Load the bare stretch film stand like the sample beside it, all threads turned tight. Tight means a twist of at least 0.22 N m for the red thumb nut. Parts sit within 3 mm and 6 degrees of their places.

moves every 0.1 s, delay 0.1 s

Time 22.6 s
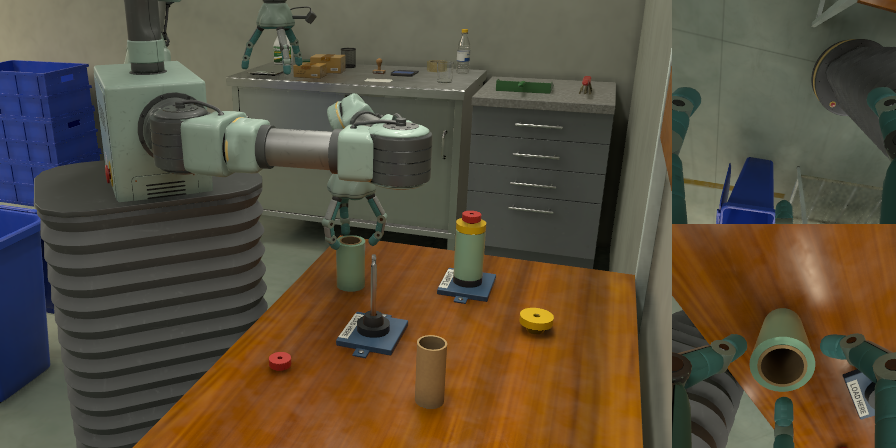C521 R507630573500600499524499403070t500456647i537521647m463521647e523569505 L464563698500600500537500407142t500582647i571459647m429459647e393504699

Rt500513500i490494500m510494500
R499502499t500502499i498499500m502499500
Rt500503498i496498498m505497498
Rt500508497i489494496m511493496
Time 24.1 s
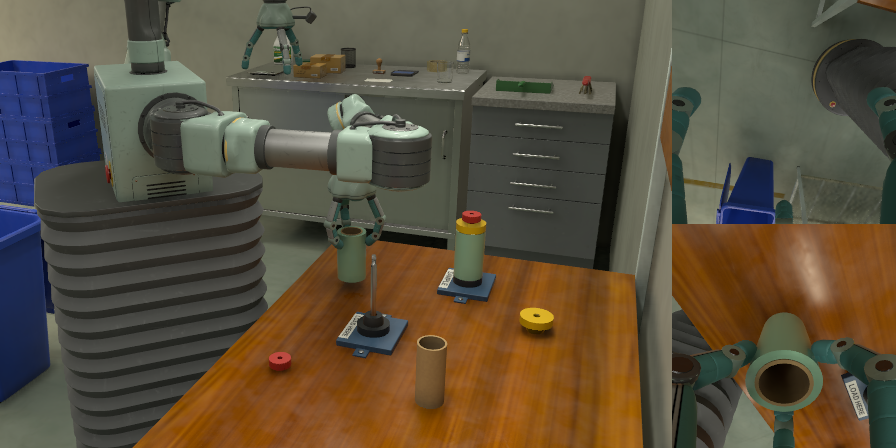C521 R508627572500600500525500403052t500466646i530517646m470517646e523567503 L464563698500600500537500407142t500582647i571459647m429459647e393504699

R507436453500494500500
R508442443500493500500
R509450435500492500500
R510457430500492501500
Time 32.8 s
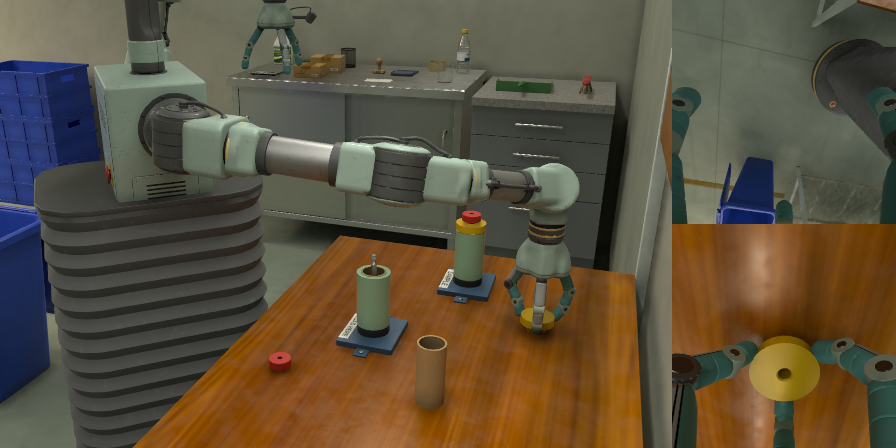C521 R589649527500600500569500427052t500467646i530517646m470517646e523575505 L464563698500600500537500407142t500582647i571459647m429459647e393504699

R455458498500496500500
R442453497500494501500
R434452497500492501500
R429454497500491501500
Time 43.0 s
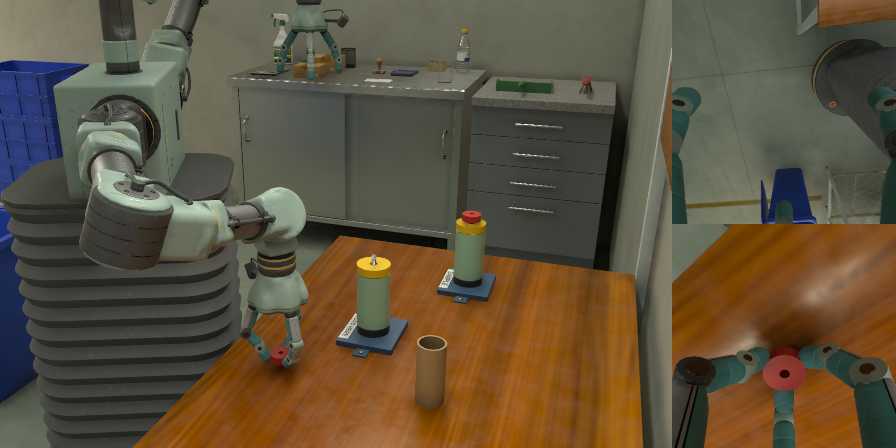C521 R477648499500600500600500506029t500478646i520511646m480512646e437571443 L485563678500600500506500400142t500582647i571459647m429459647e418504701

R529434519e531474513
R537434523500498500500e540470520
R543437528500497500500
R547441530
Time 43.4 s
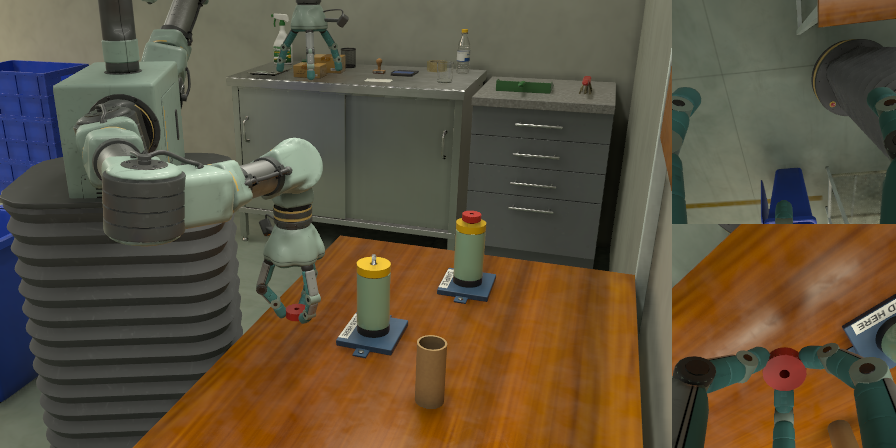C521 R485629503500600500600500507029t500478646i520511646m480512646e445564446 L485562678500600500506500400142t500582647i571459647m429459647e418504701

R550444532500497500500
R551448532
R551452533500498500500
R545460529500498500500
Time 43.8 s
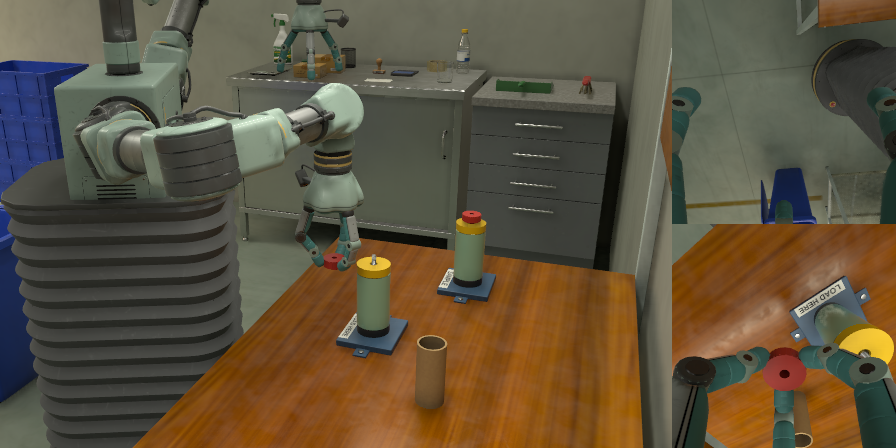C521 R501611513500600500599500510029t500478646i520511646m480512646e460553456 L485563678500600500506500400142t500582647i571459647m429459647e418505701

R537469524
R525480516
R513489509
R504495503
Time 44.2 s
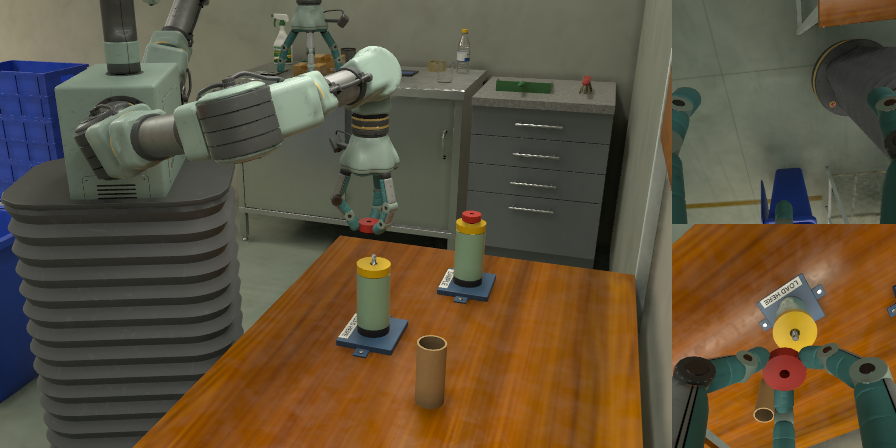C521 R514600521500600500599500512029t500478646i520511646m480512646e470546467 L485563678500600500506500400142t500582647i571459647m429459647e418505701

hold
hold
hold
Rm514491493
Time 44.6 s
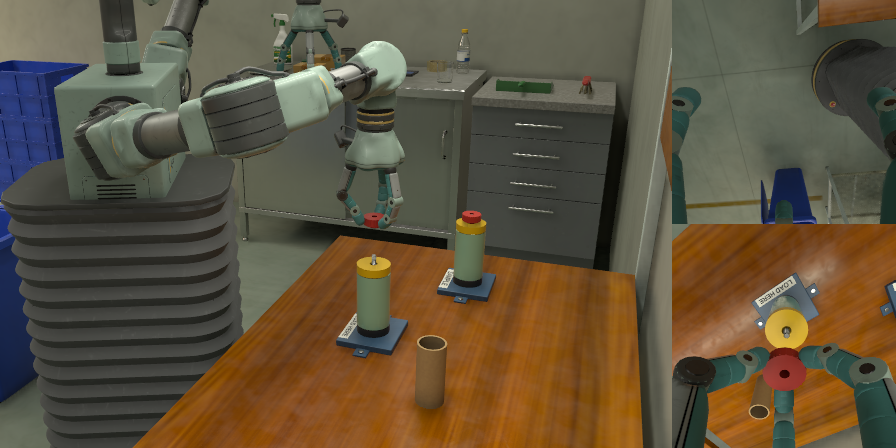C521 R516599522500600500599500512029t500478646i520511646m480512646e471545468 L485562678500600500506500400142t500582647i571459647m429459647e418505701

hold
hold
R499499499
hold
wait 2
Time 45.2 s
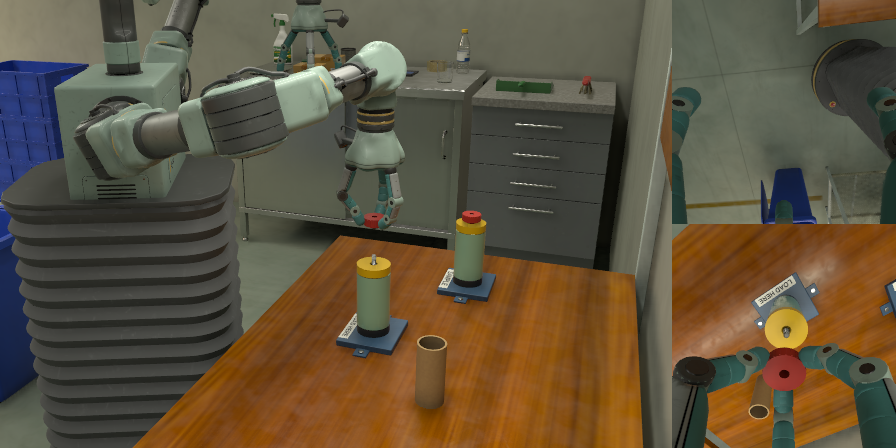C521 R516599522500600500599500512029t500478646i520511646m480511646e471545468 L485563678500600500506500400142t500582647i571459647m429459647e418505701

R499508500
R499517501
R498527503
R499531503
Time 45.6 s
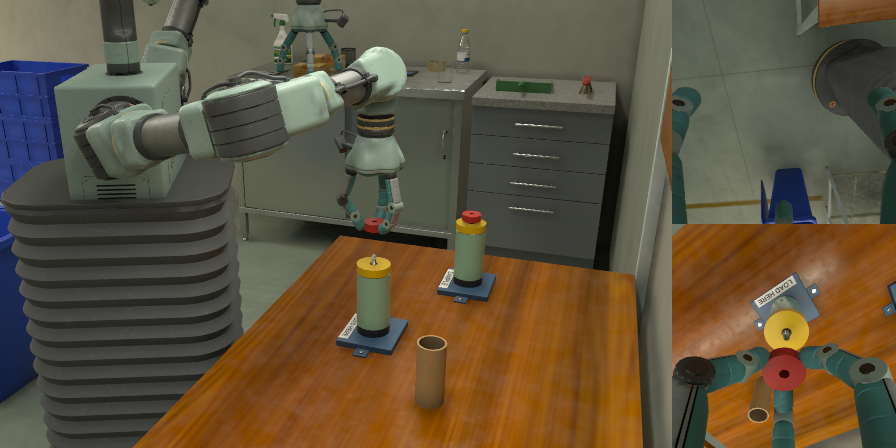C521 R516603522500600500599500512029t500478646i520511646m480511646e471546468 L485563678500600500506500400142t500582647i571459647m429459647e418505701

R498528503
R499521501
R499515501
R499511500
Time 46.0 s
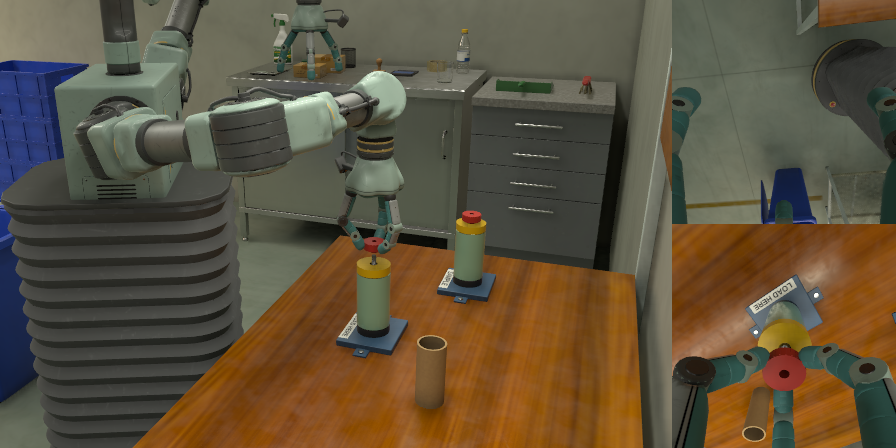C521 R516611523500600500599500512029t500478646i520511646m480511646e472551468 L485563678500600500506500400142t500582647i571459647m429459647e418505701

R499507500
hold
hold
hold
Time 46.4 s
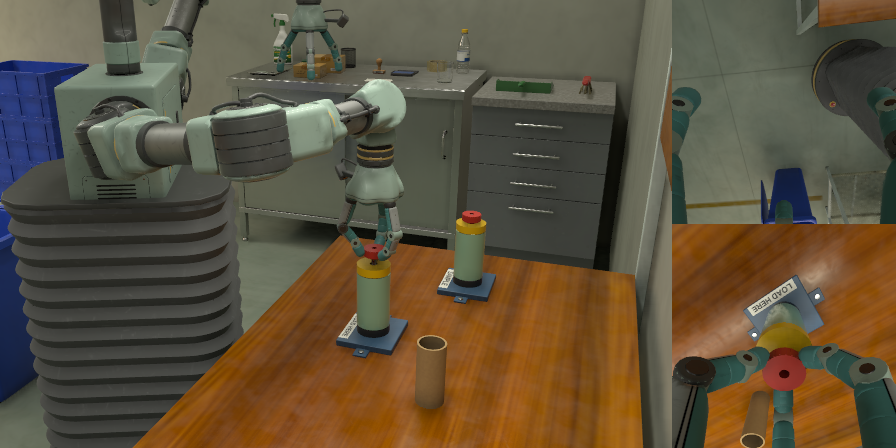C521 R516614523500600500599500512029t500478646i520511646m480511646e473553467 L485563678500600500506500400142t500582647i571459647m429459647e418505701

hold
R498503500
R498506500500504500500
R499506500500523500500
R499503499500546500500
R499500499500564500500
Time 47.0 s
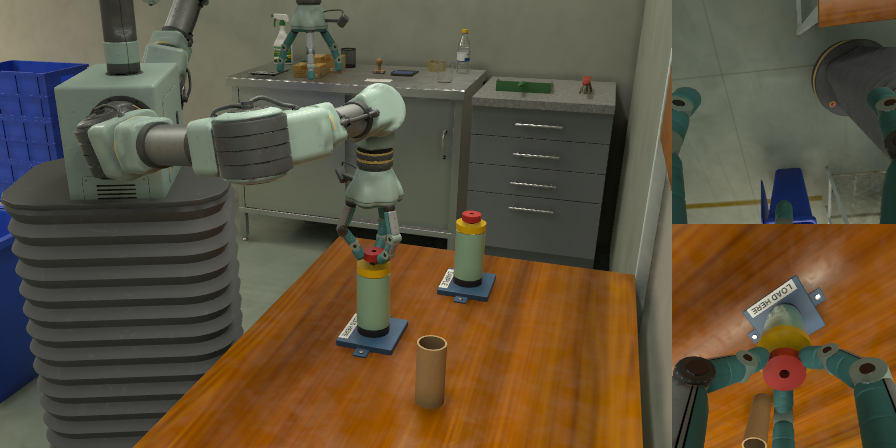C521 R516616523500600500600500507029t500478646i520511646m480511646e473554467 L485563678500600500506500400142t500582647i571459647m429459647e418505701

R499501499500573500500
R499500499500576500500
R499500499500577500500
R499500499500577500500
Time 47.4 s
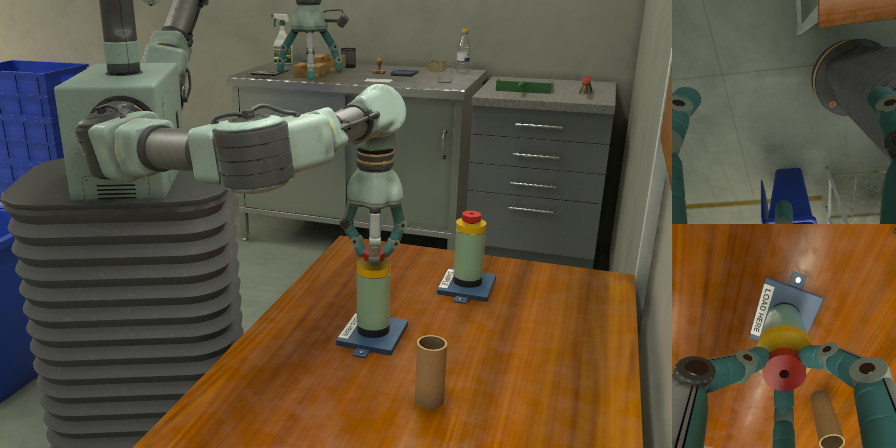C521 R516616523500600500579500439029t500478646i520511646m480511646e473557467 L485563678500600500506500400142t500582647i571459647m429459647e418505701

R499501499500577500500
R499500499500577500500
R499500499499577500500
R499500499499577500500e504518502
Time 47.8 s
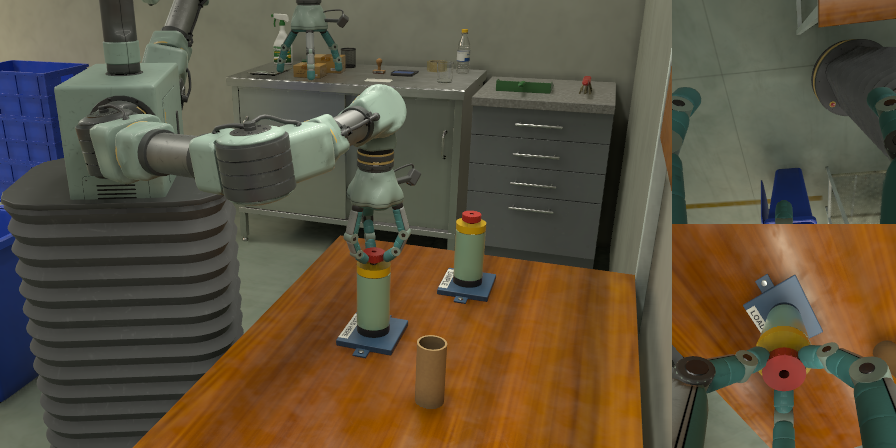C521 R516616523500600500518500402029t500478646i520511646m480511646e474561467 L485563678500600500506500400142t500582647i571459647m429459647e418505701

R499501499499577500500
R499501499500577500500
R499501499500577500500
R499500499500577500500
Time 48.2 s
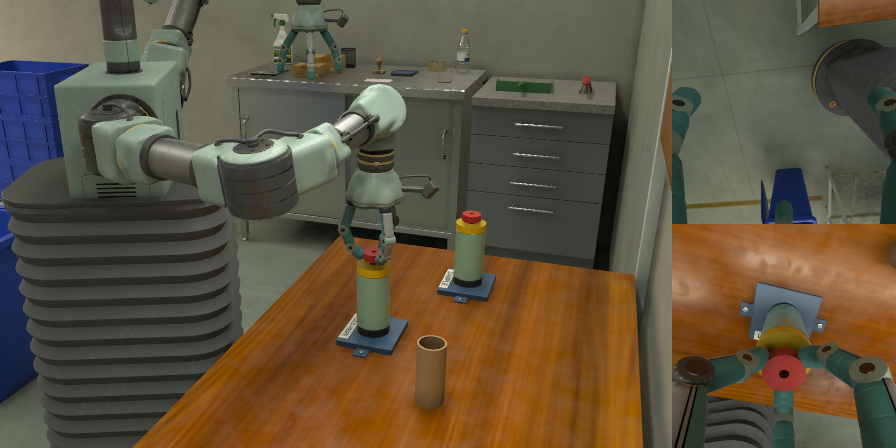C521 R516616523500600500431500428029t500478646i520511646m480511646e474566467 L485562678500600500506500400142t500582647i571459647m429459647e418504701

R499500499500577500500
R499500500500576500500
R499500500500576500500
R499501500499576500500
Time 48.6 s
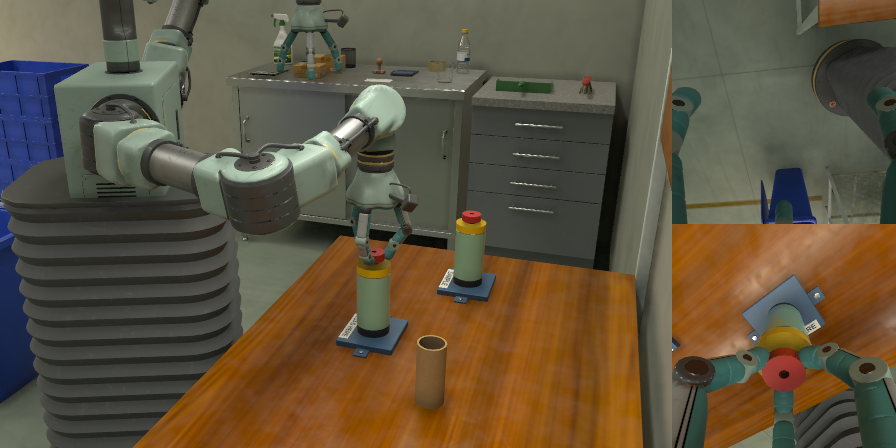C521 R516616523500600500400500493029t500478646i520511646m480511646e475571467 L485563678500600500506500400142t500582647i571459647m429459647e418504701

R499500500499577500500
R499500500500577500500e502511503
R499500500500577500500e502508503
R499500500500577500500e501502501
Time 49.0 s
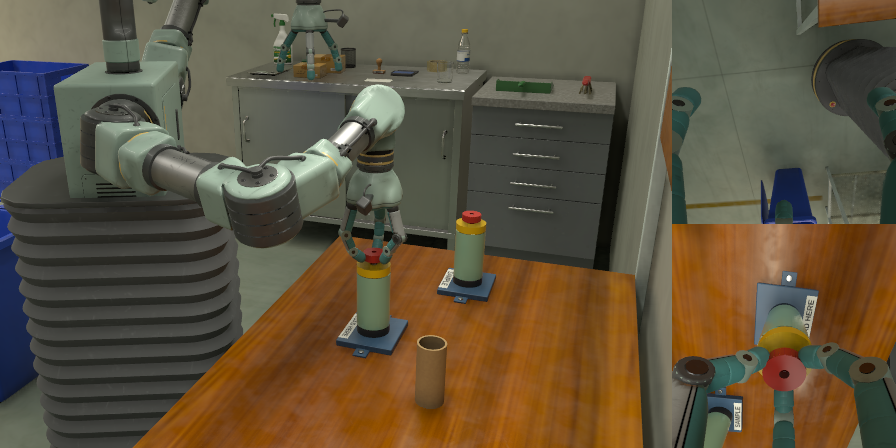C521 R516616523500600500435500576029t500478646i520511646m480511646e475575468 L485563678500600500506500400142t500582647i571459647m429459647e418504701

R499500500500577500500e501500501
R499500500500577500500e501500501
R499500500500576500500e501500501
R499501500500576500500
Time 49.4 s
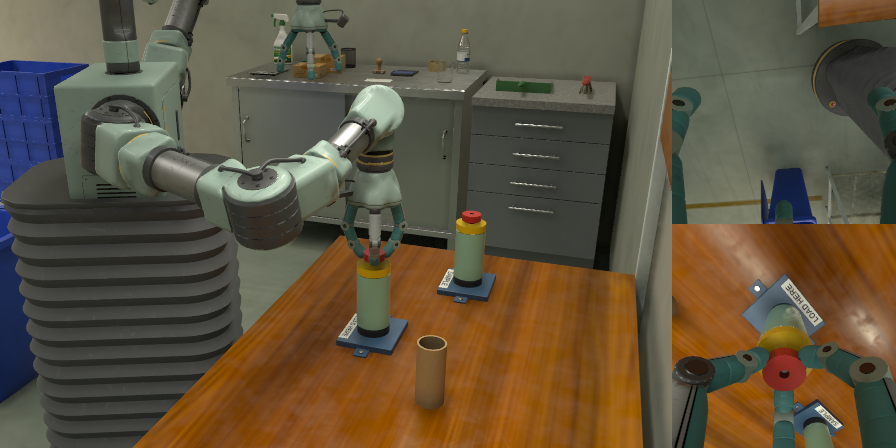C521 R516616523500600500514500599029t500478646i520511646m480511646e475575468 L485563678500600500506500400142t500582647i571459647m429459647e418504701

R499500500500575500500t500509496i489494495m510493495
R499500500500571500500t500503499i496498499m503497499
R499500499500566500500t500499500i501500500m499500500
R499501499500554500500t500498500i501501500m498501500
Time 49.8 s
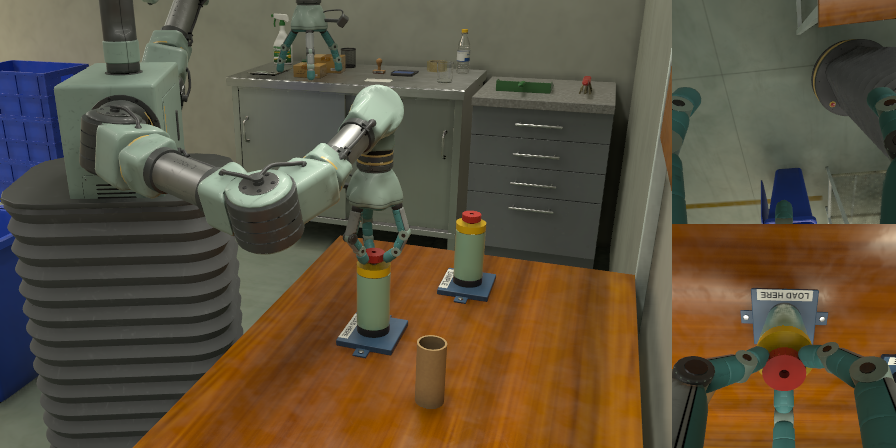C521 R516616523500600500582500558030t500477646i521511646m480512646e476578469 L485563678500600500506500400142t500582647i571459647m429459647e418504701

R499501500500535500500t500497500i502502500m497502500
R499500500
hold
Rt500499500i501501500
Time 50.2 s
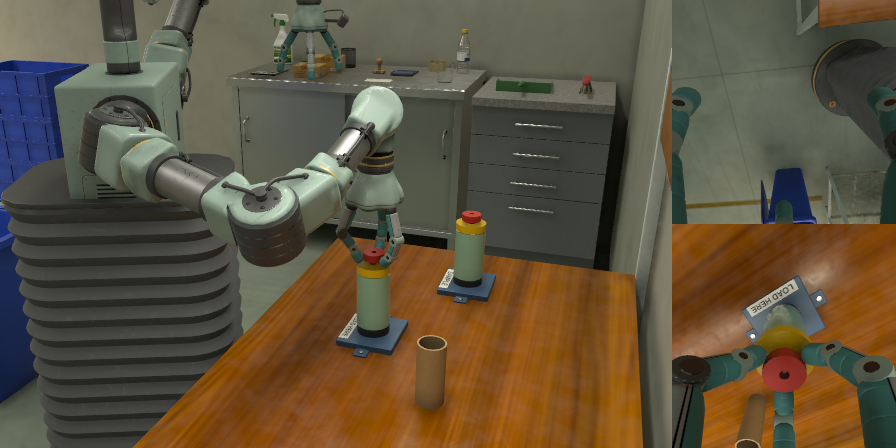C521 R516617523500600500599500514037t500474646i523512646m477513646e476582471 L485563678500600500506500400142t500582647i571459647m429459647e418504701

R499498500t500498500i501501500m499501500
Ri501502500
Rt500498501m499501501
Rm499500501
R499498500i501500500
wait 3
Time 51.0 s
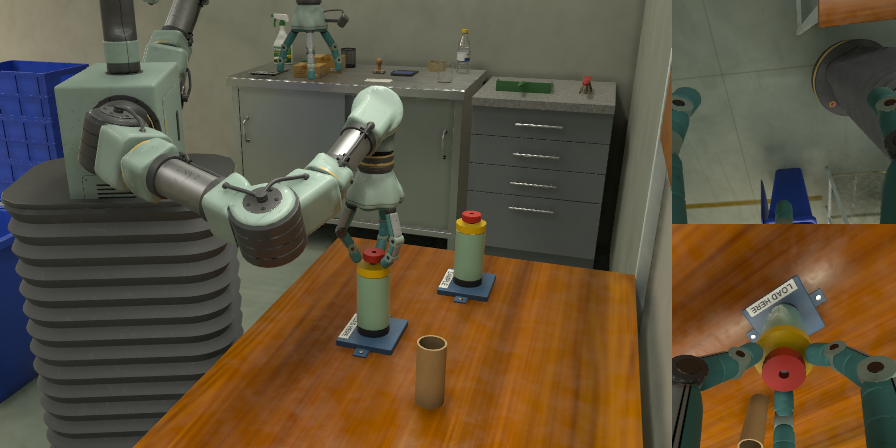C521 R516616523500600500599500513042t500471647i525514646m475514647e476582471 L485563678500600500506500400142t500582647i571459647m429459647e418504701

R499499500500476500500
R499499500500452500500
R499498499500431500500
R499499500501423500500
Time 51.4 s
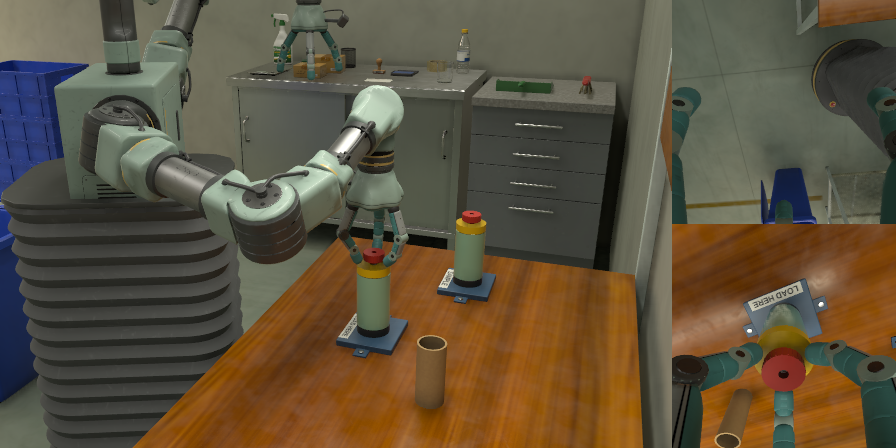C521 R516616523500600500595500531042t500471647i525514646m475514647e476581470 L485563678500600500506500400142t500582647i571459647m429459647e418504701

R499498500501421500500
R499499500501420500500
R499499499500420500500
R499499500500420500500
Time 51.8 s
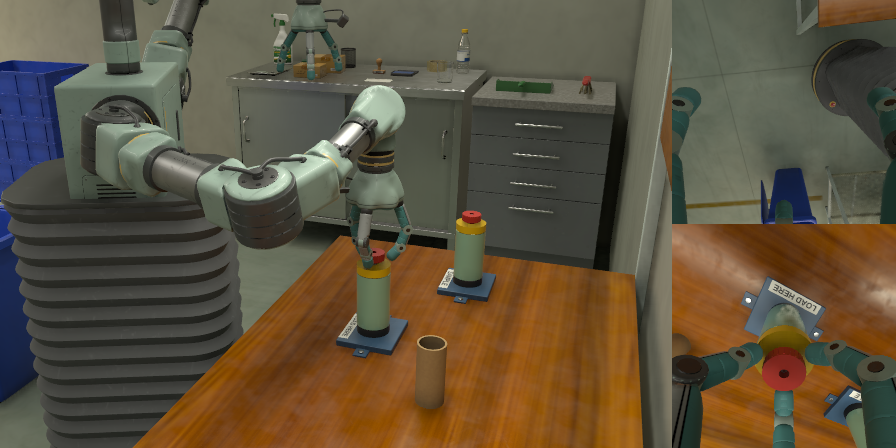C521 R516616523500600500529500596042t500471647i525514646m475514647e475575468 L485563678500600500506500400142t500582647i571459647m429459647e418504701

R499499500500420500500
R499498500500420500500
R499499499500420500500
R499498499501420500500
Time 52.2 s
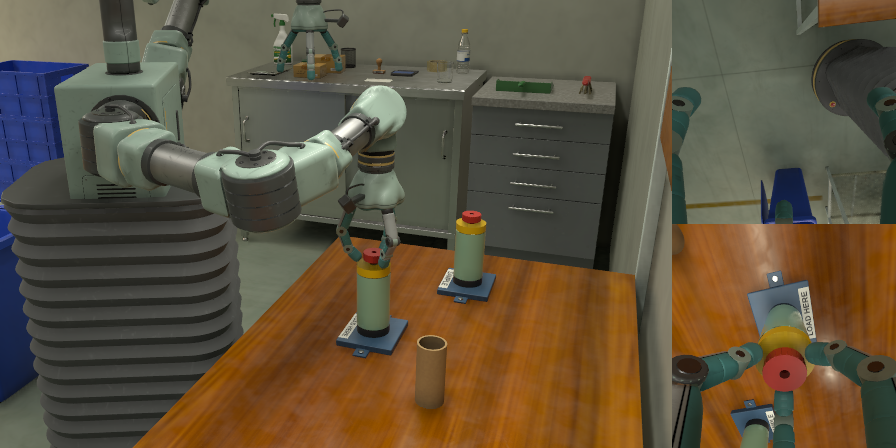C521 R516616523500600500445500583042t500471647i525514646m475514647e475569468 L485563678500600500506500400142t500582647i571459647m429459647e418504701

R498499500501420500500
R499498500501420500500
R499499500500420500500
R499499500500420500500
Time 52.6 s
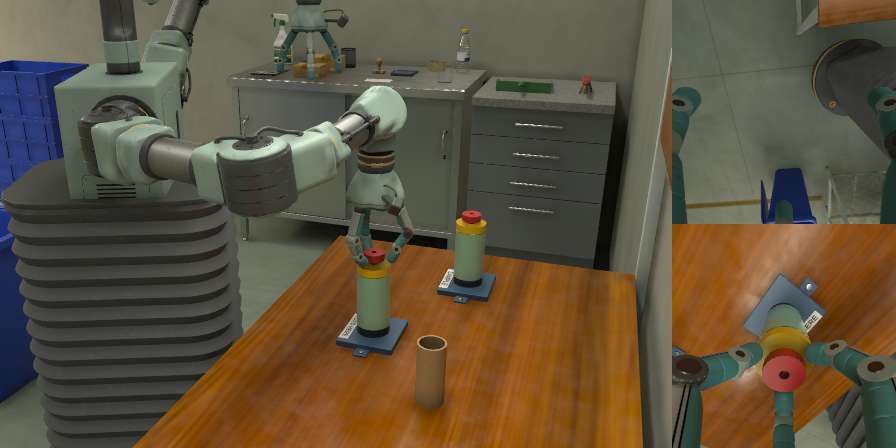C521 R516616523500600500402499522042t500471647i525514646m475514647e474564467 L485563678500600500506500400142t500582647i571459647m429459647e418504701

R499499500500420500500
R499498500501420500500
R499498500501420500500
R499498500501420500500
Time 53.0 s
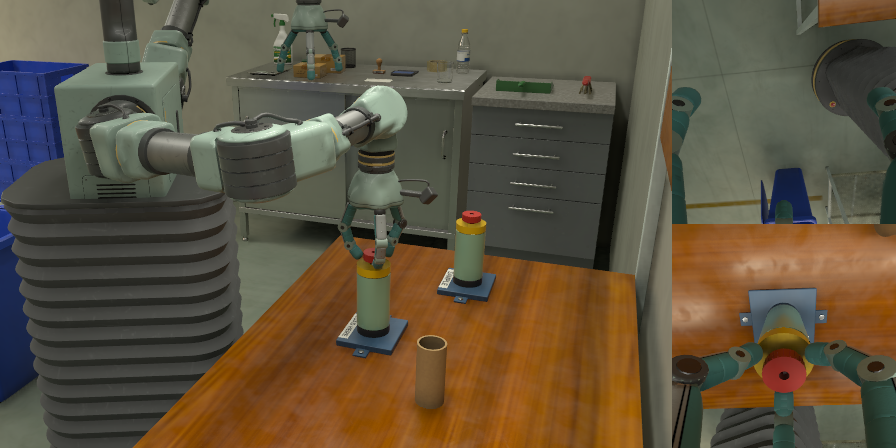C521 R516616523499600500421499439042t500471647i525514646m475514647e474560467 L485563678500600500506500400142t500582647i571459647m429459647e418504701

R498499499500420500500
R499499499500420499500
R499499500500420500500
R499499500501420500500t500505500i497499501m504498500
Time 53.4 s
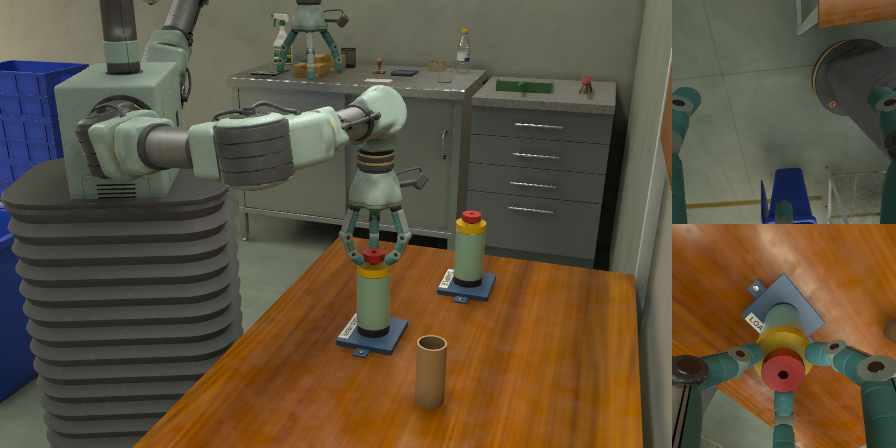C521 R516616523500600500507500400042t500471647i525514646m475514647e473556467 L485563678500600500506500400142t500582647i571459647m429459647e418504701

R499499500501419500500i496498501m505497500
R499499500501423500500t500506500i496498500m505497500
R498498499500444500500t500503500i495497500m505497500
R499498500500468500500t500500499i495497500m500500499
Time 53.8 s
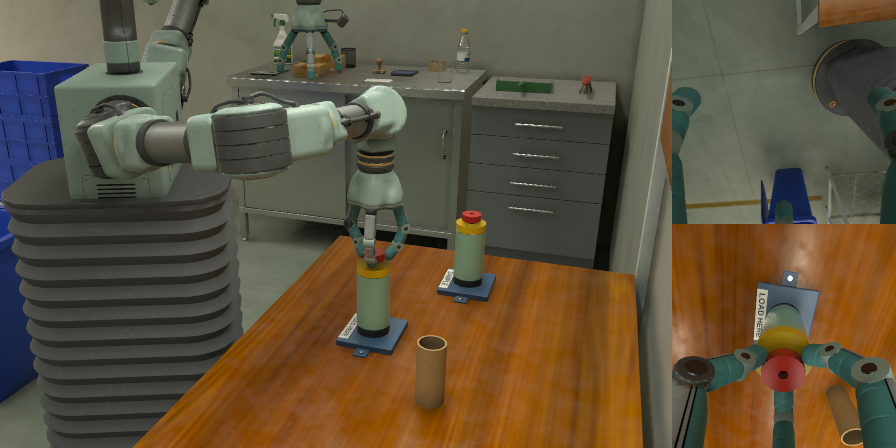C521 R516616523500600500574500433034t500475647i522513647m478512647e473552468 L485563678500600500506500400142t500582647i571459647m429459647e418504701

Rt500502499i499499499m502500499
R499499500500496500500t500508497i493496496m509496496
Rt500512496i489493494m514493494
Ri489492494m514493494
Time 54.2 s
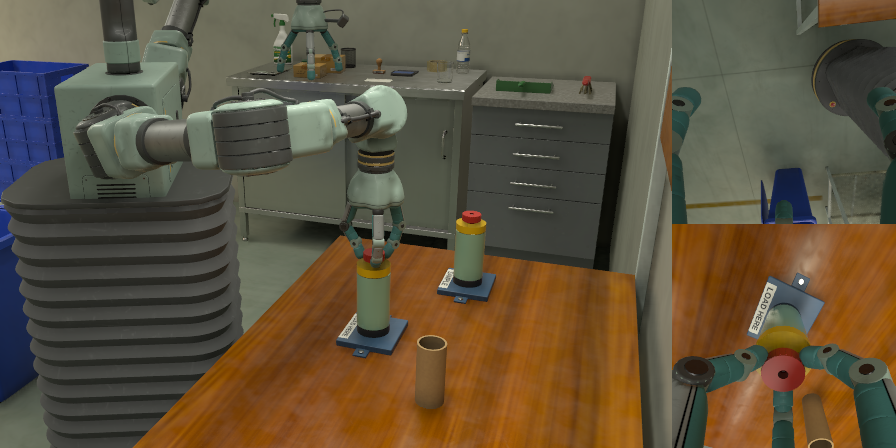C521 R516616523500600500590500456031t500476647i520512647m479511647e473551468 L485563678500600500506500400142t500582647i571459647m429459647e418504701

R499499500500513500500i489492495
R499499500500535500500
R499498500500556500500
R499498500500569500500m511492495
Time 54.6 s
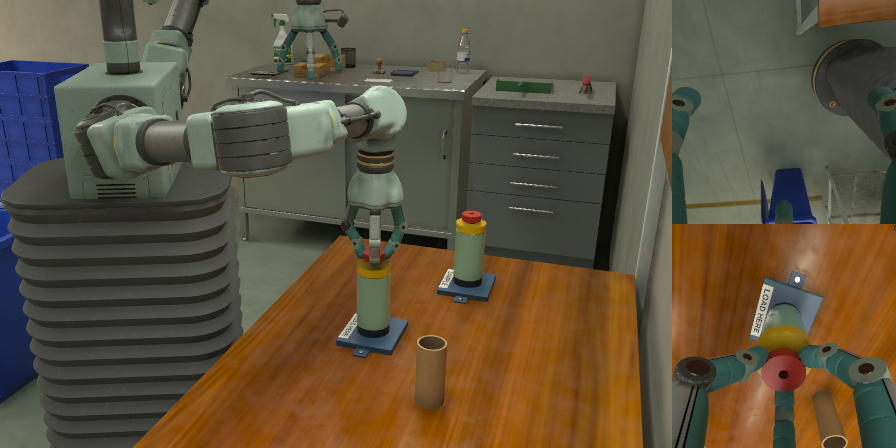C521 R516616523500600500580500440030t500477647i520511646m481512646e473552468 L485562678500600500506500400142t500582647i571459647m429459647e418504701

R499498500500574499500
R499498500499576499500
R499498500499576500500
R499499500500576500500
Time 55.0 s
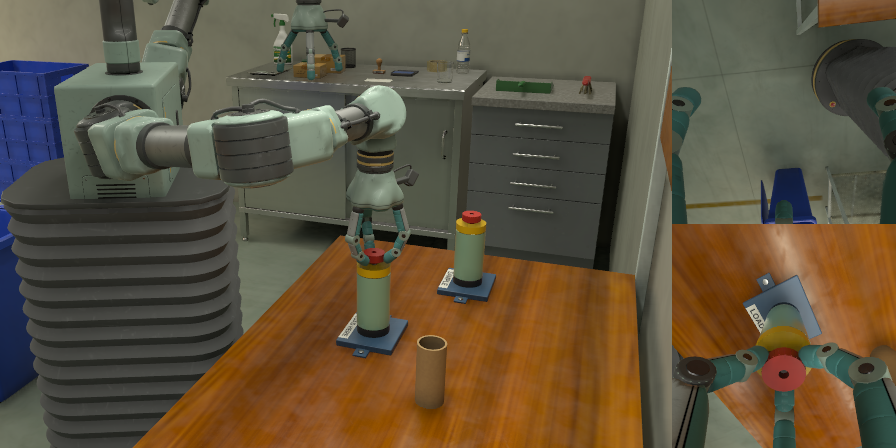C521 R516616523500600500513500401030t500477647i520511647m481512646e473555467 L485563678500600500506500400142t500582647i571459647m429459647e418504701

R500498500500576500500i487494494m511491495
R500498500500576500500
R500498500500576500500
R499499500499577500500
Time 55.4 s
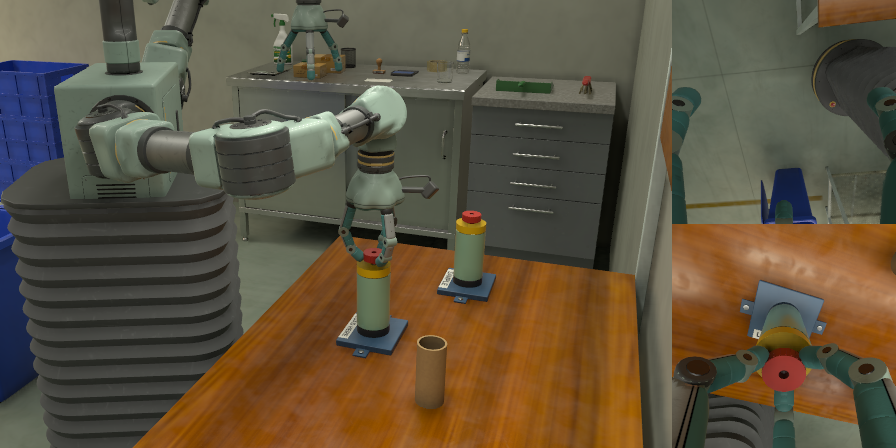C521 R516616523500600500444500417030t500477647i520512646m480512647e473558467 L485563678500600500506500400142t500582647i571459647m429459647e418504701

R499498500499577500500t500511496i488492494m512490494
R499498500499577500500i487492494m513489493
R499498500500576500500t500512495i486491493m514489493
R499498500500576499500i485491492m515488492
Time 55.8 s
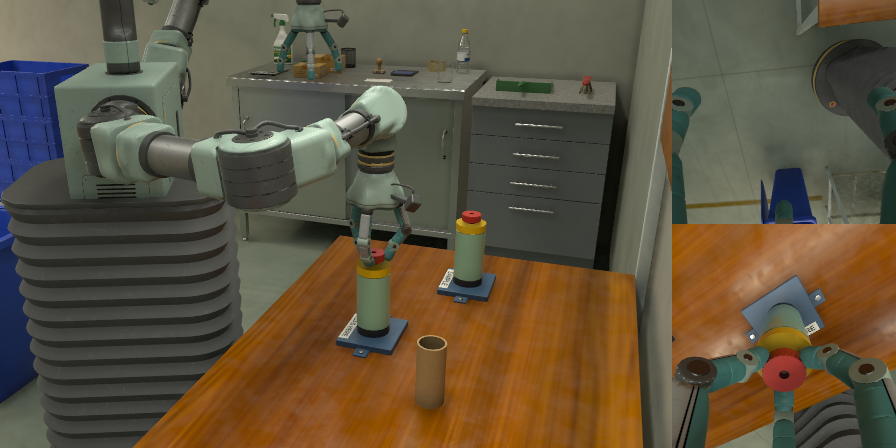C521 R516616523499600500401499487030t500477647i520512646m480511647e474562467 L485563678500600500506500400142t500582647i571459647m429459647e418504701

R499498499500576500500t500511495i486492493m513489493
R499498499499576500500t500512495
R499498500500576500500i485491492m514489492
R499498500499576500500t500513495i484490492m515488492
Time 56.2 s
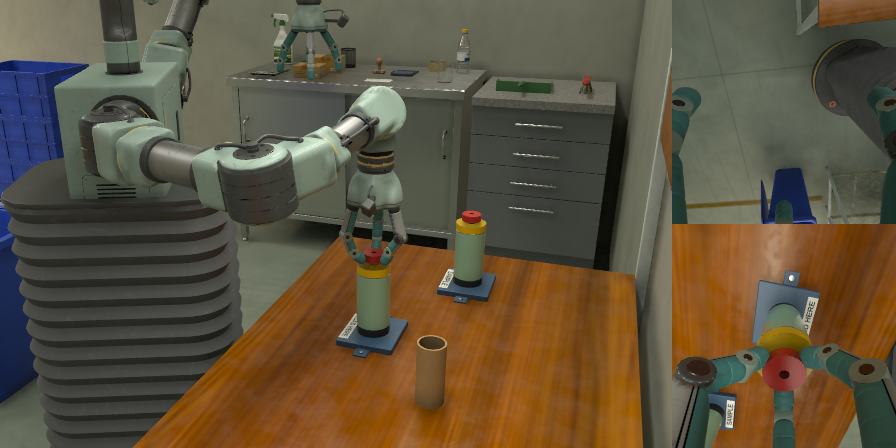C521 R516616523500600500423500564030t500477647i520512646m480511647e474567467 L485563678500600500506500400142t500582647i571459647m429459647e418504701

R499498500500576500500t500514494i483490491m516488491
R499498500500576500500
R499498499500577500500t500510496i488493494m510490494
R499498500500577500500
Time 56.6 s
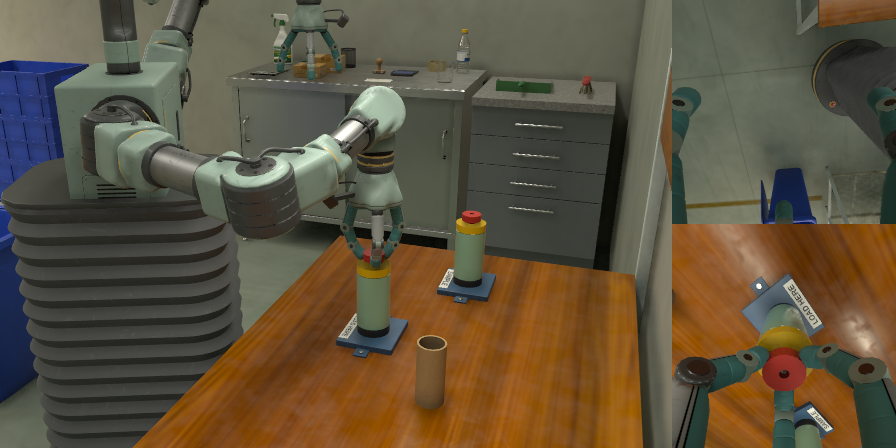C521 R516616523500600500506500600029t500477647i520511646m481511647e475571468 L485563678500600500506500400142t500582647i571459647m429459647e418504701

R499498500500576500500t500505498i494496497m505495497
R499498500500576500500t500501500i499500500m501500500
R499498500500564500500t500499500i501501500m499501500
R499498500500542500500t500498500i502502500m498501500
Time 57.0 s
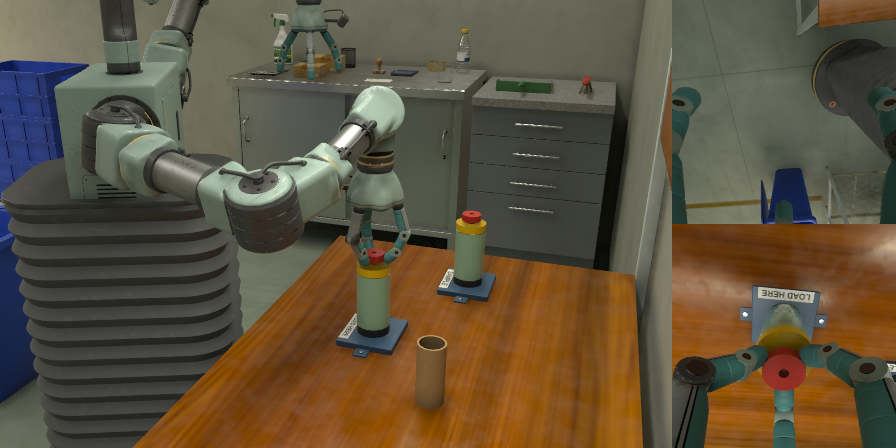C521 R516616523500600500578500563032t500476647i521512647m480512647e475577469 L485563678500600500506500400142t500582647i571459647m429459647e418504701

Rt500497500i503502500m497501500
Rt500496500i503503500m495502500
Ri502502500
hold
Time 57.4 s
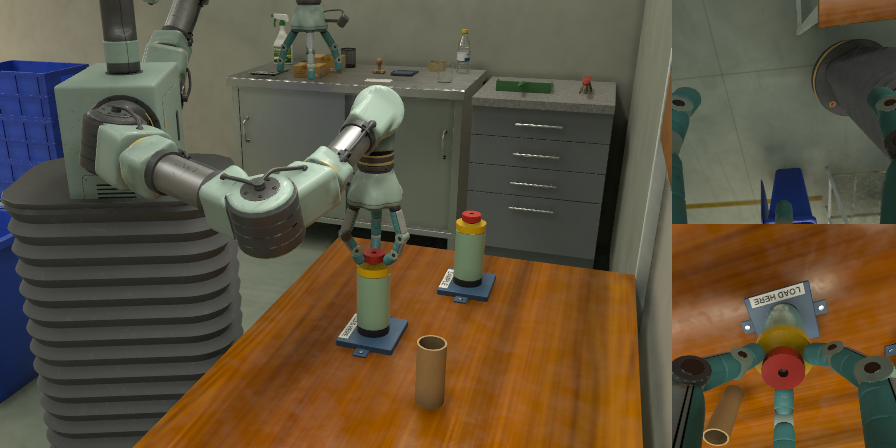C521 R516616523500600500592500540038t500472647i524514647m477513647e476579469 L485563678500600500506500400142t500582647i571459647m429459647e418504701

R498499499500496500500
R498499499500475500500
R499499499500451500500
R499499500500432500500
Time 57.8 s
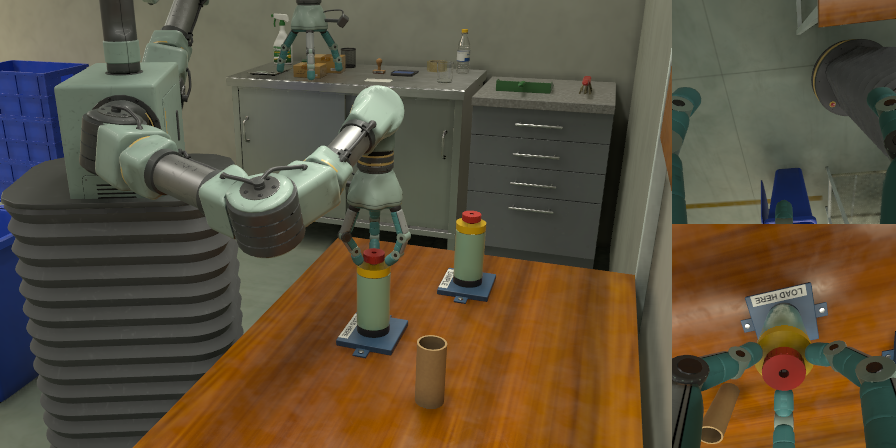C521 R516616523500600500586500551042t500471647i525515647m474515647e476578469 L485563678500600500506500400142t500582647i571459647m429459647e418504701

R499499500500424500500
R499499500500421500500e500486499
R499498500500420500500
R499499500500419500500
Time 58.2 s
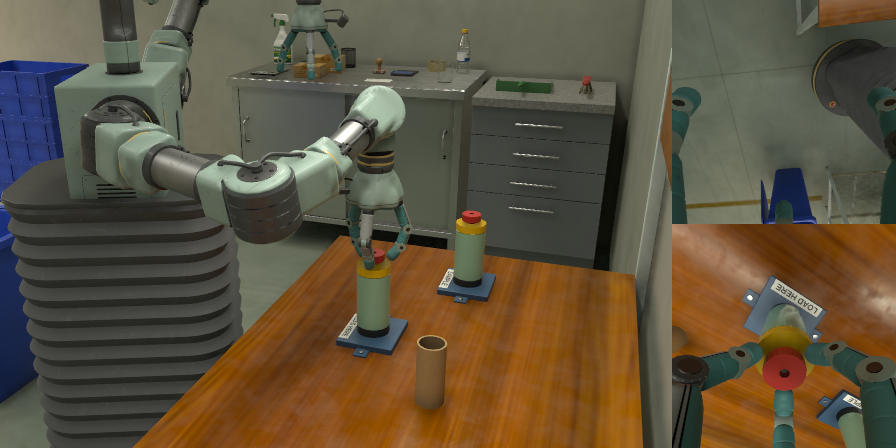C521 R516616523500600500522500598042t500471647i525515647m474515647e475573468 L485563678500600500506500400142t500582647i571459647m429459647e418504701

R499499500500419500500
R499499500500419500500
R499498499501419500500
R498498499500419500500
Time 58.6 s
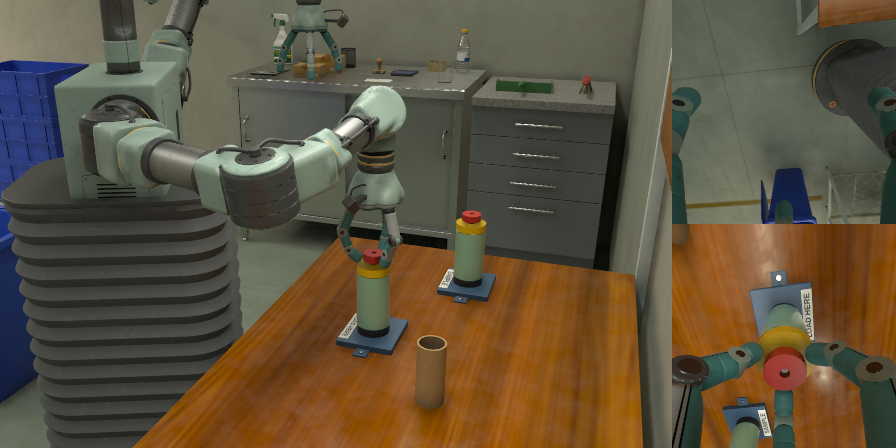C521 R516616523500600500447500585042t500471647i525515647m474515647e475568467 L485563678500600500506500400142t500582647i571459647m429459647e418504701

R498498499500420500500
R498499500500420500500
R499499500500420500500
R499499500500419500500
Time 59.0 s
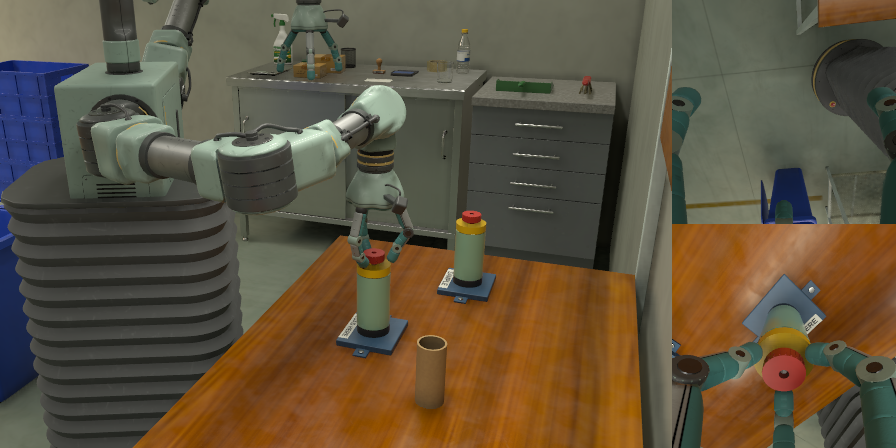C521 R516616523500600500401500514042t500471647i525515647m474515647e474563467 L485563678500600500506500400142t500582647i571459647m429459647e418504701

R499499500500419500500
R499498500501419500500
R499498500501419500500
R499499500500419500500
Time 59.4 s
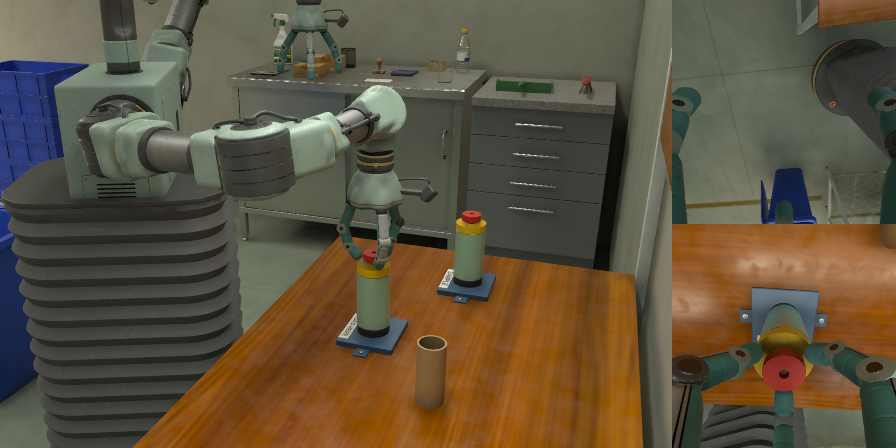C521 R516616523500600500435500424042t500471647i525515647m474515647e474559467 L485563678500600500506500400142t500582647i571459647m429459647e418504701

R499499500500419500500
R499499500500419500500
R499499500500419500500
R499498499500419500500
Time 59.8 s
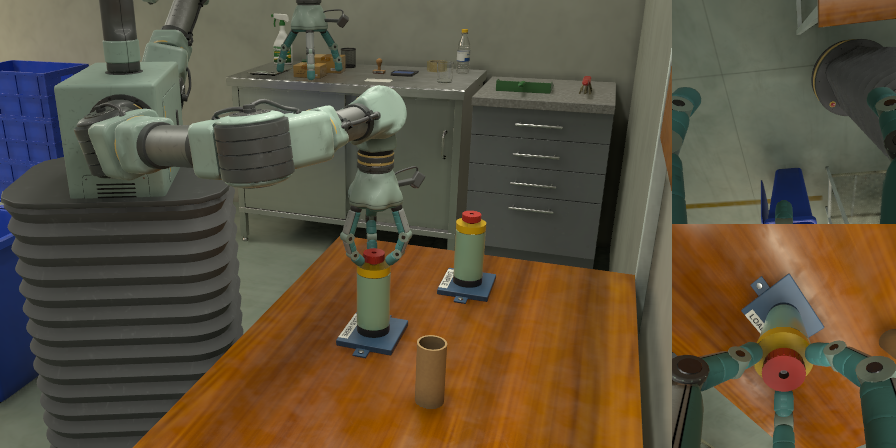C521 R516616523500600500517500401042t500471647i525515647m474515647e473555467 L485563678500600500506500400142t500582647i571459647m429459647e418504701

R499499499500419500500t500506500i496497500m504498500
R499498499500419500500i495497500m505497500
R499499500500423500500t500507500i495497500m505497500
R499498500500444500500t500501499i495497500m505497500
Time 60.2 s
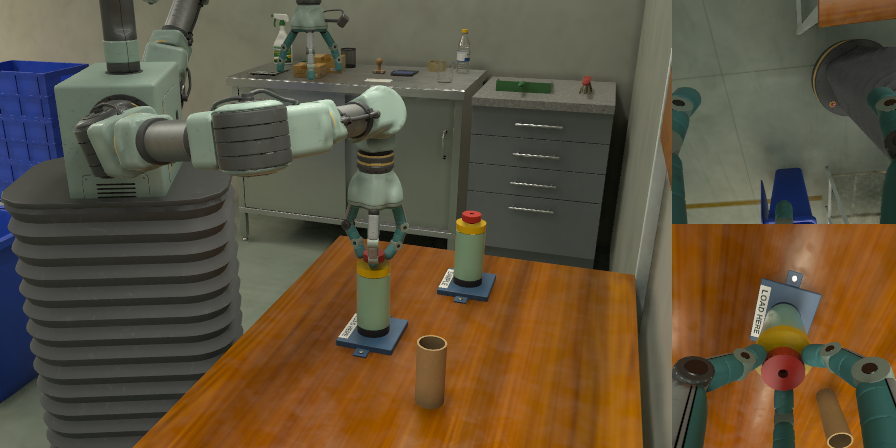C521 R516616523500600500587500451034t500475648i521513647m478513647e473552468 L485563678500600500506500400142t500582647i571459647m429459647e418504701

R499499500500468500500i498498500m505497500
Rt500507498i495497498m505498498
Rt500513496i490493494m511495494
Rt500517494i484490491m517492491
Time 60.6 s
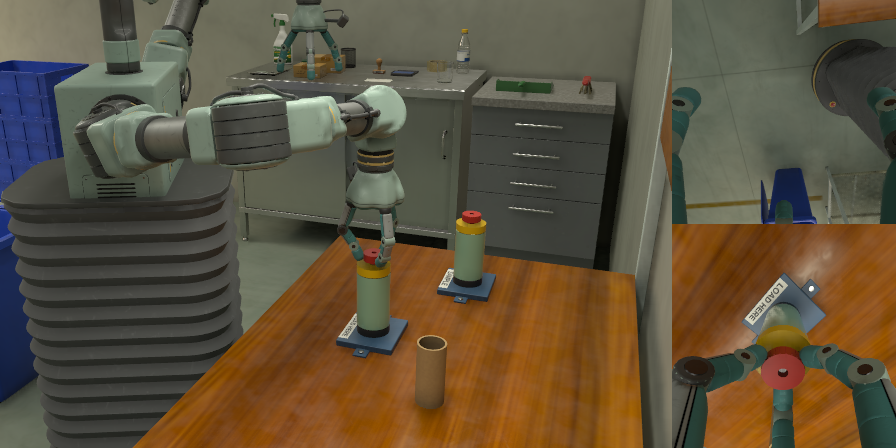C521 R516616523500600500599500487031t500476647i520512647m480511647e473550468 L485563678500600500506500400142t500582647i571459647m429459647e418504701

Rt500516493i483489491m517491491
R499499500500513500500
R499499500500535500500
R499499500500557500500
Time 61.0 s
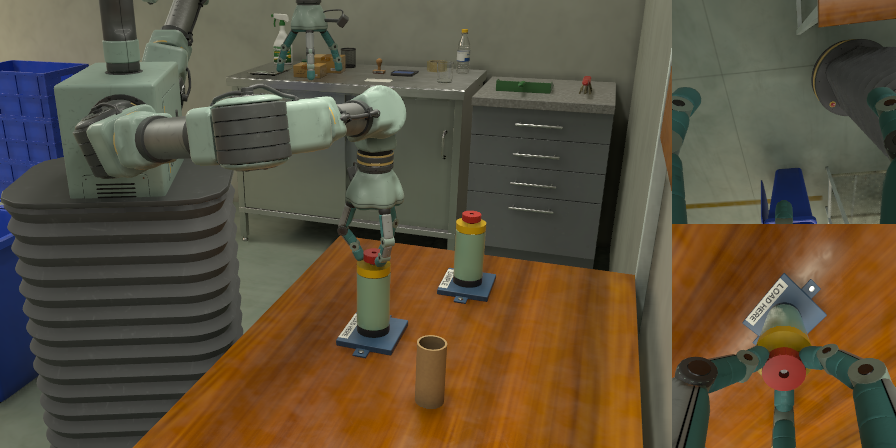C521 R516616523500600500598500482029t500477647i519512647m481512646e473550468 L485563678500600500506500400142t500582647i571459647m429459647e418504701

R499499500500570500500
R499499500500575500500
R499498500500577500500
R500499500500578499500
